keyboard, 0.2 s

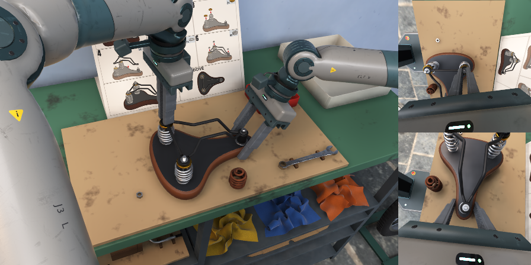R 145 643 566, -39 91 -16, -37 0 93, 55. L -33 547 559, 0 100 0, -50 0 86, 12. Base. Camera 676, 5 73 68, 100 -8 0

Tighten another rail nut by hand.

R> x10 L> d1 f1 s1 e11 x12
